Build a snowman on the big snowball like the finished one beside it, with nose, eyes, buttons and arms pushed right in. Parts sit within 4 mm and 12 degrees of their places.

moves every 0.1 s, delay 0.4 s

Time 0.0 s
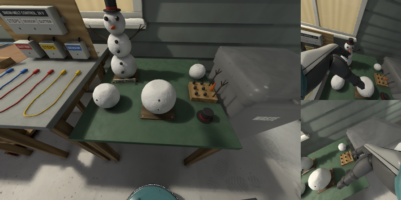C549 R591529296428559536561531573096t515488623i521606624m504606625e630535204 L448487323577561517530488405096t515512623i521394624m504394625e384514265 E494550

hold
R500498500e500497497 L500498499
R500493499e497485492 L500493498e503497503
R500487498e497475488 L500486498e506492504
R500481498501500500500e498470488 L500481498501500500500e507487503
R501476498e500467491 L501475498e508481501
R501472499e501464494 L501472498e510477501
R500475500e501466495 L500475500e508478499
R500477500e501470496 L500478501e507479498
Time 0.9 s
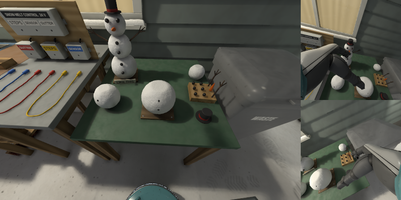C549 R591528297428559535561531573096t515488623i521606624m504606625e630532202 L448486324577561517530488405096t515512623i521394624m504394625e385515267 E494550

R500479500e502474497 L500480500e505481497
R500480500e502474497 L500480500e505481497
R500481500e502475497 L500480500e505481497
R500480500e502475498 L500480500e505481497
R500481501e502475498 L500481501e505481497
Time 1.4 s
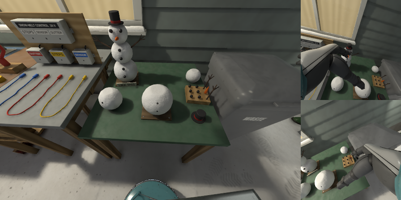C549 R590527303428559536561530574096t515488623i521606624m504606625e629528206 L447484330577561518530489405096t515512623i521394624m504394625e389517273 E494550

R500481501e502475498 L500481501e505481497
R500480500e502475499 L500480501e505481498
R500479500e502474499 L500479500e506480498
R500479501e502473499 L500480501e506480498
R500478501e502472499 L500479501e506479498
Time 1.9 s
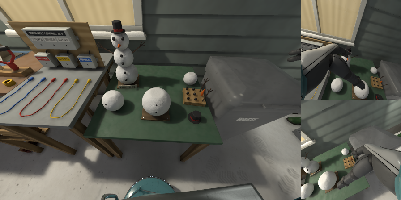C549 R590528309428559536561530574096t515488623i521606624m504606625e630525210 L446485335577561518530489405096t515512623i521394624m504394625e391518277 E494550

R499478501e501472499 L500479502e507479499
R499481501e501473499 L500482502499500500500e507482499
R500486501499500500500e501474497 L500487502e504486499
R500492501e500481498 L500492502e504493501
R500498501e499491498 L500498501e503499502
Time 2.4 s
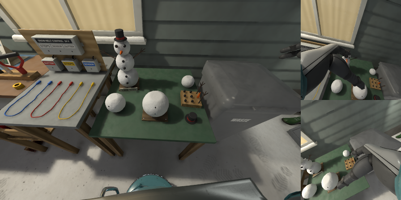C549 R589528314428559536561530574096t515488623i521606624m504606625e630524214 L446486341577561518530489405096t515512623i521394624m504394625e393520281 E494550

Le502501502
hold
hold
hold
B503500503
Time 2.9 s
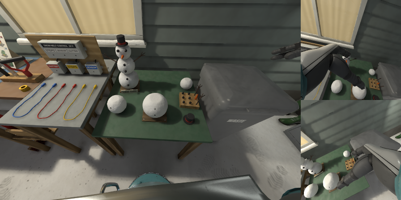C549 R589531318428559535561531573096t515488623i521606624m504606625e630520217 L446489345578561517530488405096t515512623i521394624m504394625e396521284 E494550

B513498515
B527497531
B535496540
B531496536
B517498520
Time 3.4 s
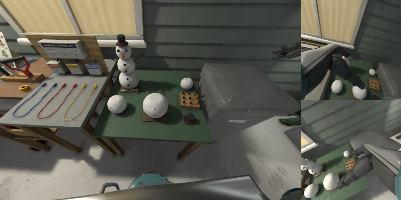C549 R589530318428559536561530573096t515488623i521606624m504606625e630520216 L446488344577561517530488405096t515512623i521394624m504394625e396521285 E494550

hold
hold
hold
hold
hold
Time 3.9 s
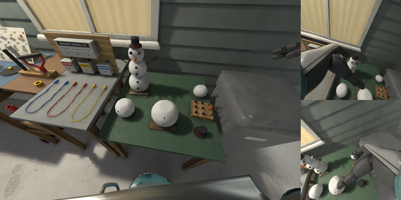C550 R589531317428559535561531573096t515488623i521606624m504606625e630520215 L446489344578561517530488405096t515512623i521394624m504394625e396521283 E494550

hold
hold
hold
hold
Lt500502500i500497499m500499500
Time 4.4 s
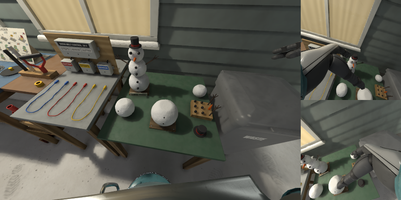C549 R589531318428559535561531573096t515488623i521606624m504606625e630520216 L446488344577561517530488405096t515512623i521394624m504394625e396521284 E494550

Lt500509496i500490495m500494497
Lt500516491i500484490m500490493
Lt503520487i500481487m500481487
Lt500516487i500484486m500482486
Lt501510491m500487490
Lt498504495m500493494
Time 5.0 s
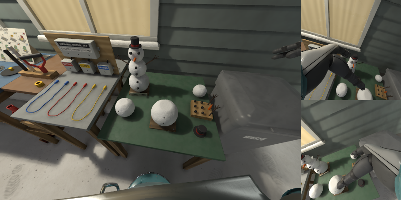C549 R589530318428559535561531573096t515488623i521606624m504606625e630520216 L446488344577561517530488405096t515515622i521391623m504392625e396521284 E494550

Lt498501498m500497498
Lt499499500i500501501m500501501
L500507502500502501500i500501501m500500501
L500517505501505504500t501493505i500505503m500503501
R501500501 L501531509502508506500t500498503i500503503m500503503
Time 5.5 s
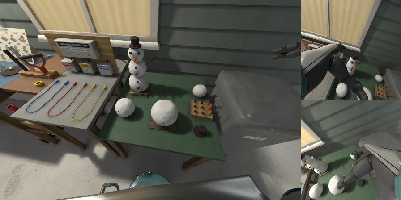C549 R589530318428559535561531573096t515488623i521606624m504606625e630520216 L446488344577561517530488405096t516536607i521371607m504371609e396521284 E494550

L502542512502511508500t500498504i500504504m500505504
L503550513502513509500t500499502
L504552513503514510500t500494504i500505503m500503501
L503554512504514510500t500501499i500501501m500500501
L503554511504513510500t500498501i500503502m500501501
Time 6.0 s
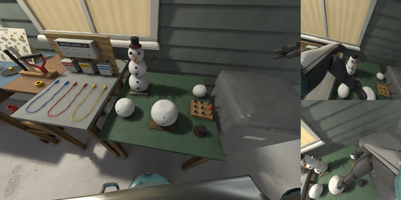C549 R589530318428559535561531573096t515488623i521606624m504606625e630520216 L446495346575564513524491403096t515532610i521374610m504372610e395525285 E494550

L504555510503513510500t500491505i500507504m500504502
L504555509503513510500t500501500i500499499m500501500
L505554509504513510500t500503499m500499500
L504554508505513510500
L504555508504512510500e501521495
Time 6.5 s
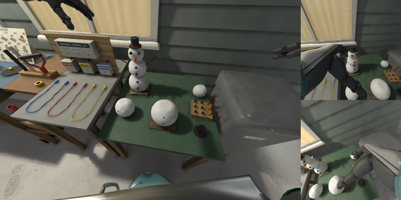C549 R589530318428559535561531573096t515488623i521606624m504606625e630520216 L447524352564577500501499400096t515530612i521377613m504375613e393541285 E494550

L505555507504512510500e502519496
L505555506504512509500
L505556506505512509500
L505555505505512510500
L506555504505512510500
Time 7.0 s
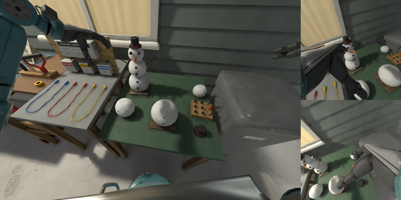C549 R589531318428559535561531573096t515488623i521606624m504606625e630520216 L449553357548587492477504403096t515531613i521377612m504376614e394554283 E494550

L506555503505512510500
L506555503505512510500
L506555502505511511500
L506556501505511511500
L506555500505512511500
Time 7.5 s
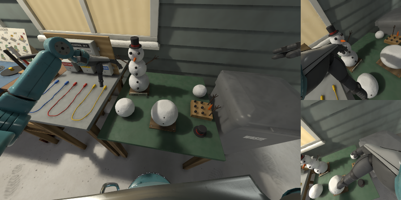C549 R589531318428559535561531573096t515488623i521606624m504606625e630520216 L451583359530595491455506411096t515531612i521377612m504376614e397565282 E494550

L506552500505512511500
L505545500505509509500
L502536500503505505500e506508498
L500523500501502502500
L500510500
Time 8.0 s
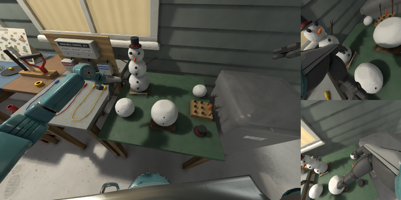C549 R589531318428559535561531573096t515488623i521606624m504606625e630520216 L453610360511599495437503422096t515531612i521377612m504376614e403574281 E494550

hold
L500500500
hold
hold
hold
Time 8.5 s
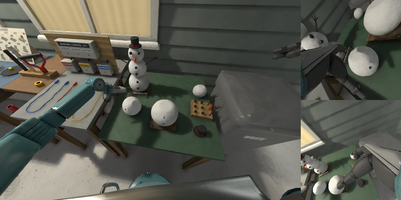C549 R589530318428559535561531573096t515488623i521606624m504606625e630520216 L454629361500600500429500430096t515531612i521377612m504376614e407578280 E494550

L507496502
R501500500 L516491505
L526489508
L529491508
L522501506
L511512503
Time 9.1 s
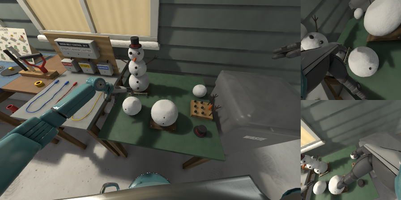C549 R589530318428559535561531573096t515488623i521606624m504606625e630520216 L456628361500600500429500430096t515531612i521377612m504376614e408578281 E494550

L504512501501500500500
L501506500
L500502499
hold
hold
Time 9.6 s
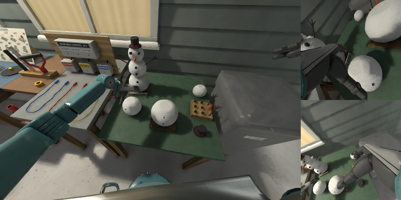C549 R589530318428559535561531573096t515488623i521606624m504606625e630520216 L466629364500600500429500430096t515531612i521377612m504376614e416577285 E494550

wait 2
L500509500t500498500m500501500
L500517500t500495503i500503502m500503501
L500520500t500497501i500501501m500501500
L500519500t500497502i500502501m500501501
L500518500t500501499i500501501m500501502
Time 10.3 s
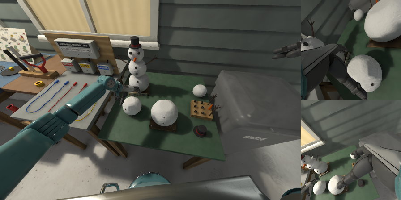C549 R589530318428559535561531573096t515488623i521606624m504606625e630520216 L466630364500600500429500430096t515531612i521377612m504376614e416578285 E494550

L500514500t500499501i500504503m500504504
L500507500t500498501i500503503m500505504
Lt500497502i500504503
Lt500497502i500503502
L500500500t500492505i500508505m500507504
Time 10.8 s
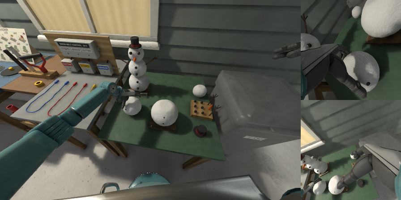C549 R589530318428559535561531573096t515488623i521606624m504606625e630520216 L466639364500600500429500430096t515527614i521379614m504378615e419581284 E494550

Lt500490506i500511507m500512506
Lt500494504i500511507m500512506
Lt500499499i500502500m500500499
Lt500492502i500504501m500501499
Lt500483505i500508502m500503499
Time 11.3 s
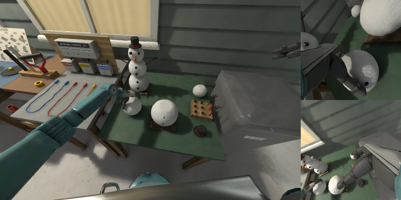C549 R589530318428559535561531573096t515488623i521606624m504606625e630520216 L466641364500600500429500430096t515523617i521384618m504384620e420582284 E494550

Lt500482505i500511503m500506500
Lt500483505i500514504m500509502
L500501500499498500500t500482505
L500501499500495500500t500483505i499515505
L499501499500492500500
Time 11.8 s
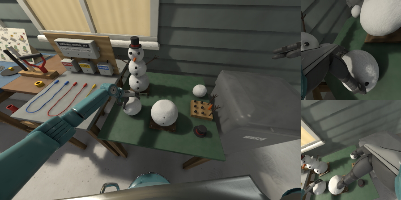C549 R589530318428559535561531573096t515488623i521606624m504606625e630520216 L466641364500600501429501430096t515522618i521387620m504387621e420582284 E494550

L499501499500491500500
L499501499500490500500
L498501499500488500500
L498501499500487500500
L498501498500487500500
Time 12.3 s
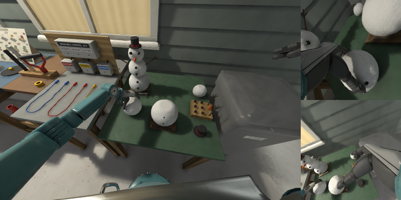C549 R589530318428559535561531573096t515488623i521606624m504606625e630520216 L466641364500600500432500427096t515521618i521387620m504387621e419582283 E494550

L498501498500486500500
L499501498500485500500
L499501498500484500500
L499501498500484500500t503482505
L499501499500483500500e504504498
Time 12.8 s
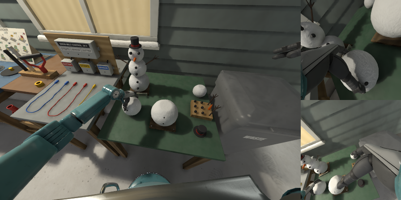C549 R589530318428559535561531573096t515488623i521606624m504606625e630520216 L466641363500600500450500413096t514521618i521387620m504387622e418585281 E494550

L499501498500483500500
L499501498500482500500
L499501498500482500500
L499501498500482500500
L499501498500482500500
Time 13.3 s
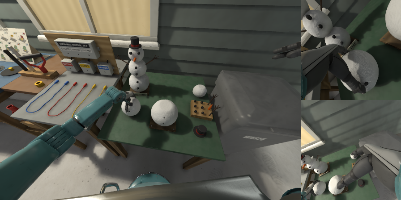C549 R589530318428559535561531573096t515488623i521606624m504606625e630520216 L465641363500600500474500403096t514521618i521387620m504387622e419588278 E494550

L499501498500481500500
L499501498500481501500
L499501498500482501500
L499501498500482500500
L498501498500482500500
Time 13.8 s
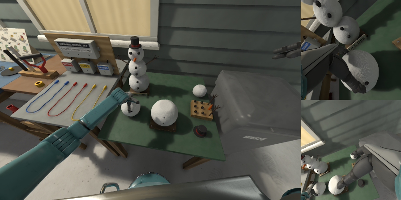C549 R589530318428559535561531573096t515488623i521606624m504606625e630520216 L464641362500600500509500400096t515521618i521387620m504387622e423591277 E494550

L499501499500483500500
L499501499500484500500
L499501499500484500500t500482505m501509502
L498501498500485500500
L498501498500486500500
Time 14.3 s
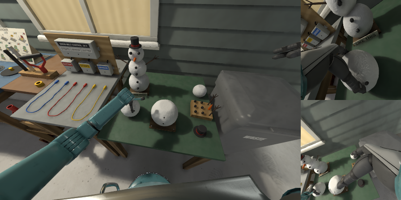C549 R589530318428559535561531573096t515488623i521606624m504606625e630520216 L463641361500600500541500409096t516521618i521387620m504387622e431592278 E494550

L499501498499486500500
L499501499499487500500
L499501499500488500500
L499501499500489500500e506493506
L499501499500490500500
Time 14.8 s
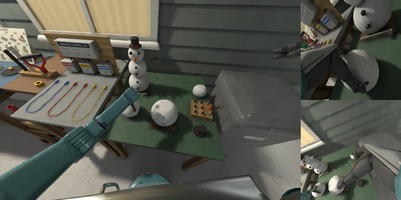C549 R589531318428559535561531573096t515488623i521606624m504606625e630520216 L462641360500600501565500424096t516521618i522387620m504387622e438591279 E494550

L499501499500491500500e504492507
L500501499500493500500
hold
Lt500491503i499507502m500504501
Lt499500500i501500500m500501500
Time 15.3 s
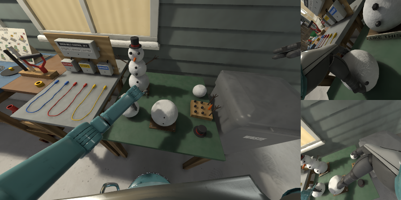C549 R589531318428559535561531573096t515488623i521606624m504606625e630520216 L462641360500600500580500439096t516521618i522387620m504387622e442589282 E494550

Lt500501499i500499499m500499499
Lt499502499i500499499m500499499
Lt500502499i500499499m500499499
L500500500t501503498i500498499m500498498
Lt500507495i500492493m500492493
Lt498509493i499488490m500488490
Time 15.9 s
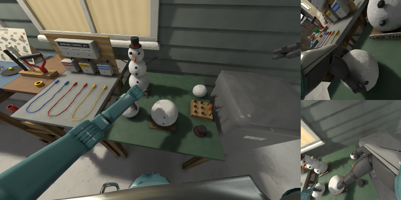C549 R589531318428559535561531573096t515488623i521606624m504606625e630520216 L462641359500600500583500445096t516521618i522386620m504385621e443587283 E494550

Lt499506495i499491493m500491493
Lt500504496i500496497
hold
hold
hold
hold
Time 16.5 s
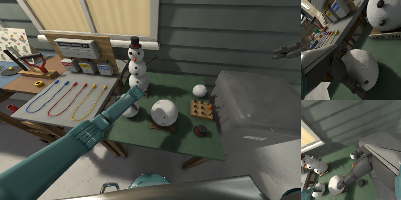C549 R589531318428559535561531573096t515488623i521606624m504606625e630520216 L462641359500600500583500444096t515532611i521374610m504374611e443587283 E494550

R493504506499498498500 L500488500e494496504
R485508513497495495500 L500476500499501500500t500498502i500503502m500503502e487492507
R475514521496492492500 L497472503499506498500t500491507i500508507m500508507e481493506
R469520526496490491500 L495474504498512496500t500488508i500512509m500512509
R465526527498489492500 L493479504498516495500t500490507i500512509m500512509
R465531527500489493500 L492486504499517495500t500494504i500514509m500513508
R465534525501489494500e492564569 L490492504500517494500t500497502i500507504m500505503
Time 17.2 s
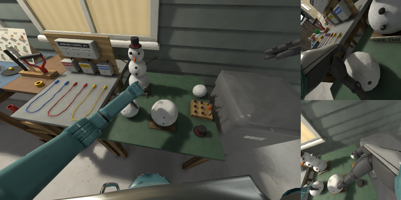C549 R585533321429564530559530575096t515488623i521606624m504606625e632520222 L462635359500600500582500443096t515532610i522375611m504374612e441585284 E494550

R465535524501490495500 L489495504500517494500t500497501i500506503m500506503
R463534522502490495500 L488497503501518494500t500495502
R463535521502490495500 L488498503502518494500t500496502i500501500m500501500
R463536520502491495500 L488499502502517493500t500498500i500506502m500504501
R463536519502491495500 L488500501502517493500t500500501i500501501m500501501
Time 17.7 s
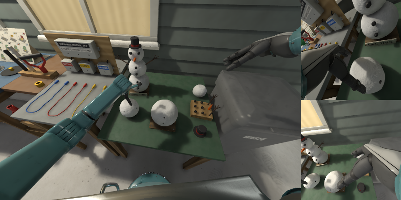C549 R567549334434573515546524585096t515488623i521606624m504606625e633540256 L457626361509600497562492422096t515520619i521392623m504390624e428585283 E494550

R462535517502492495500 L488501500503517494500t500497502i500499500m500499500
R461535516502493495500 L488502499503517494500t500490504i500504502m500503501
R461535515502493495500 L489503499504517494500t500497502i500499500m499500500
R461535514502494496500 L489504499505517494500t500499500m500501500
R460534513502494496500 L490507498505517494500m500499500
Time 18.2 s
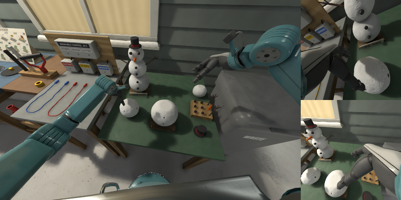C549 R548568345439579506533518593096t515488623i521606624m504606625e621559276 L452625363519598496532490406096t515516621i521395624m504394625e415586279 E494550

R460534512503495495500 L491509497505516495500
R459534510503495495500 L493514498504512496500
R458534509502496495500e467514515 L495519498503507498500
R458534508502496495500 L498515499502503499500e498502497
R458533508502497494500 L500507500
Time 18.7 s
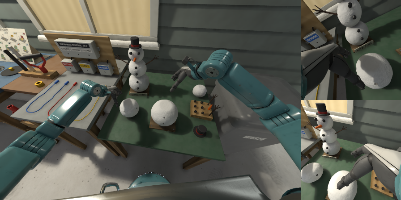C549 R527587352446584502522512597096t515488623i521606624m504606625e605571288 L446628362528596496500496400096t515512623i522394624m504394625e405586273 E494550

R458533506502497494500 L500501500
R457533504502497494500
R458534503502497494500 L500501500
R458535502502497493500
R460536501503497493500
